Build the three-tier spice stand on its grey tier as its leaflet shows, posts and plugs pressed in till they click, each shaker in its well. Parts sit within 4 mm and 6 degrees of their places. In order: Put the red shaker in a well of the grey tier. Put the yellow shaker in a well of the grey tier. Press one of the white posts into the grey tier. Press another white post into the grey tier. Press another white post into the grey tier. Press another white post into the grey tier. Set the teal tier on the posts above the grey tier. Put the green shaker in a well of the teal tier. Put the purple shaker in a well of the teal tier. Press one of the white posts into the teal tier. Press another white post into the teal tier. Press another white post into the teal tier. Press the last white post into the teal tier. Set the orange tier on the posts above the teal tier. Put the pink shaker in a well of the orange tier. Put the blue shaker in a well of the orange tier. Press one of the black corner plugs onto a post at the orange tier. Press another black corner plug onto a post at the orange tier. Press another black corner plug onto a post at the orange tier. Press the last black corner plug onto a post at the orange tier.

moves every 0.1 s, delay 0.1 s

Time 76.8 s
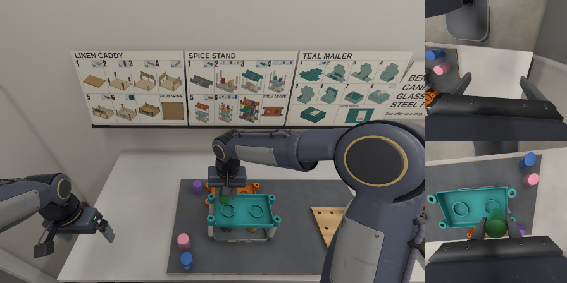C541 R511647343500600501400500499041e555546294 L412646309500600500400500499110e420539248 E500541

R503511498
R501504499
hold
hold
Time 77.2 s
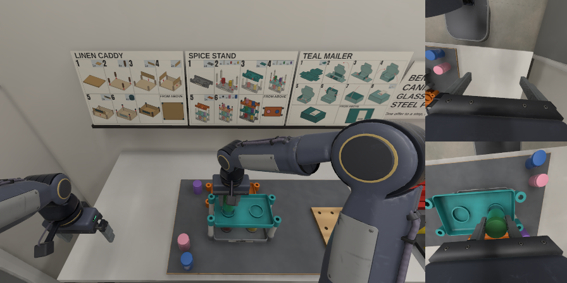C541 R513653342500600500400500499041e555547295 L412646309500600500400500499110e420539247 E500541

R501504498
R502509498499500500500
R502512499
R501511499
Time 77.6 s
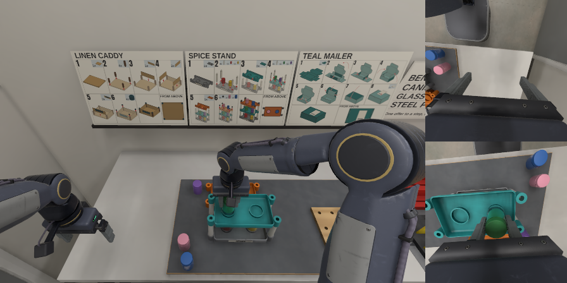C541 R513655342500600500400500499041e555548296 L412646309500600500400500499110e420539247 E500541

R501509499
R501505499
R500503499
R500502499
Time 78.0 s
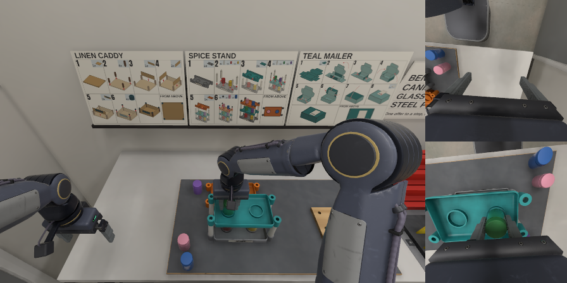C541 R513659342500600499400500499041e554549299 L412646309500600500400500499110e420539247 E500541

hold
hold
R501500499500500500514
hold
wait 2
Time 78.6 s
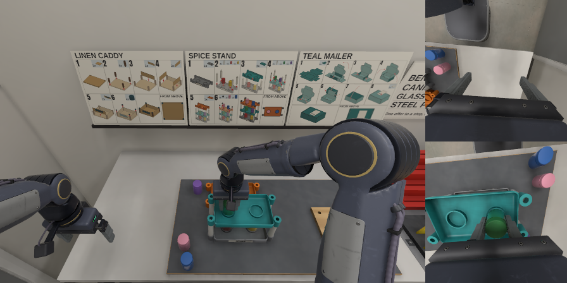C541 R513660342500600499400500499041e553549299 L412646309500600500400500499110e420539247 E500541

hold
hold
R500493499
R500482499
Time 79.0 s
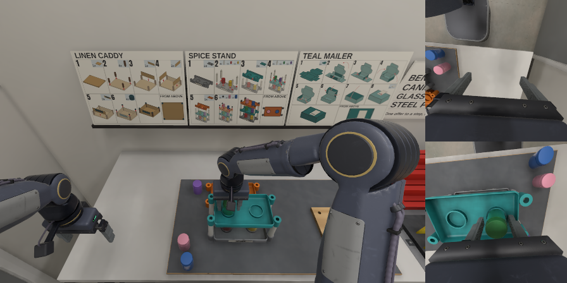C541 R513660342500600499400500499055e553550299 L412646309500600500400500499110e420539247 E500541

R498470502501500500507
R496461506
R490468514
R482487524
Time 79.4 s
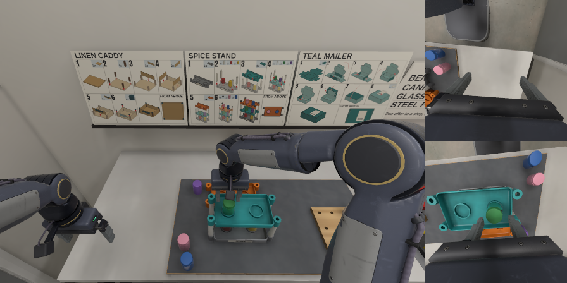C541 R512647344500600500400500499061e555546294 L412646309500600500400500499110e420539248 E500541

R476507532499503500500
R474521536500509500500
R473529536500514500500
R474532535501516501500
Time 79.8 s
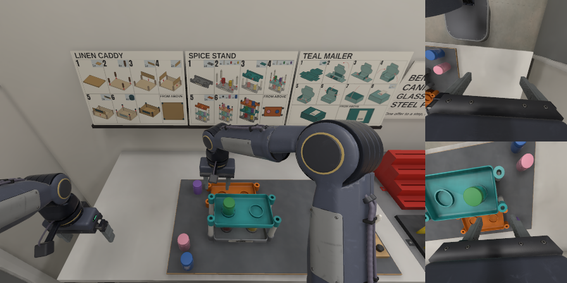C541 R501651358500600499400501507062e547553303 L412646309500600500400500499110e420539247 E500541

R476533534501517501500
R476534534501517500500
R476535533501517500500
R477534532501517500500
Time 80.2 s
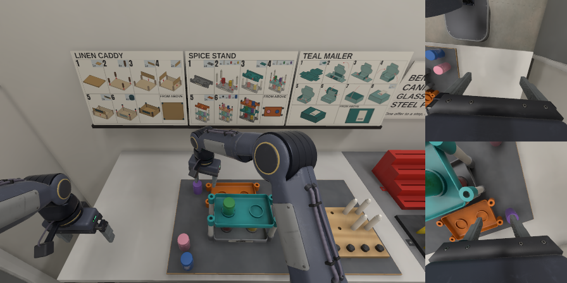C541 R490665373500600499405501531062e533568316 L412646309500600500400500499110e420539247 E500541

R481527526501514500500
R486520519501510501500
R492511511501506501500
hold
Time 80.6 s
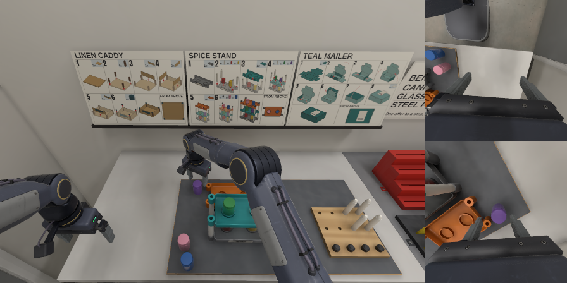C541 R482676383500600499412500548062e523585322 L413646308500600500400500499110e421539247 E500541

hold
hold
hold
R500508500
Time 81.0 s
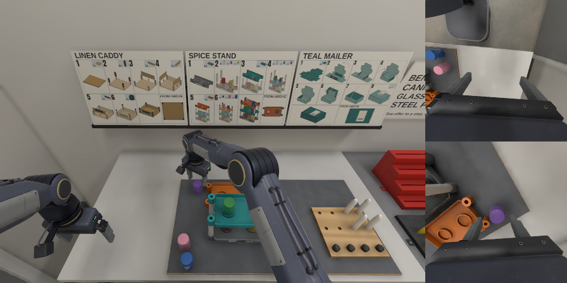C541 R482676383500600500413500549062e522587323 L413646309500600500400500499110e421539247 E500541

R500517501
R501524500
R501526499
R501523499
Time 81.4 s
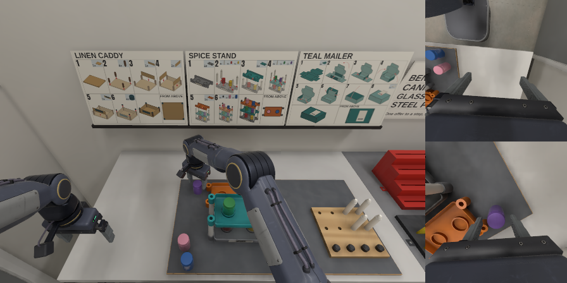C541 R482684384500600500413500549062e521591324 L413646309500600500400500499110e421539247 E500541

R501516499
R501508499
hold
hold
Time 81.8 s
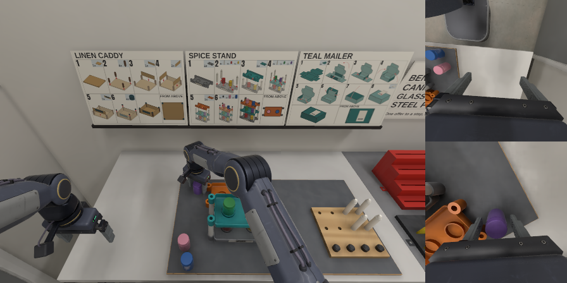C541 R482690384500600500413500549062e520595325 L413646309500600500400500499110e421539247 E500541

R501499499501501500460
R501499499500501500460
R501499499500500500460
hold
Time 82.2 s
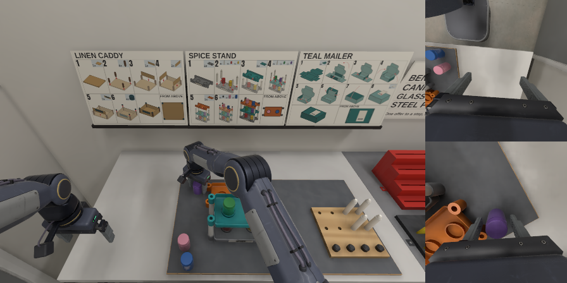C541 R482690384500600500413500550062e520595325 L413646309500600500400500499110e421539247 E500541

hold
R500499499500500500460
R500499499500500500490
R501499499500500500490
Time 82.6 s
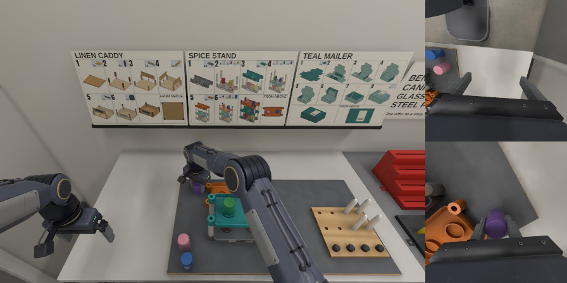C541 R482690384500600500413500549041e520595325 L413646309500600500400500499110e421539247 E500541

R501497499500500500490
R501487499
R502475498
R504460497
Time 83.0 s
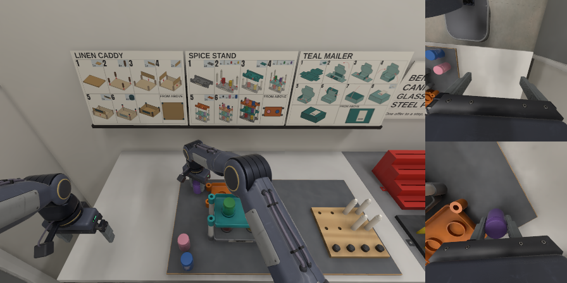C541 R482687383500600500413500549041e520594325 L413646308500600500400500499110e421539247 E500541

R507451494
R512446490
R518449486
R524452482e526460483
